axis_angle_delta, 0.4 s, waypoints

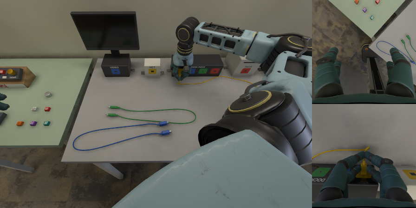R 417 -460 48, 0 -3 -100, 62 79 -2, 0, tips 19 -3 131, 19 6 132, -19 11 131, -19 -12 131. L 489 173 263, 0 0 -100, 0 -100 0, 112, tips 19 66 131, 19 -66 131, -19 -66 131, -19 66 131. Base. Head -40 55. Camera 109 -48 526, 44 -37 -82, -64 -77 0

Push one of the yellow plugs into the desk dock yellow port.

right position: 0.0 0.0 0.0; gripper: 2.7; thumb: 0.0 -2.0 0.0; index: 0.0 1.7 -0.2; middle: 0.0 0.9 0.0; ring: 0.0 -0.9 0.0
left rotation: -0.84 -0.54 -0.08 0.1
base: 0.0 0.0 0.0
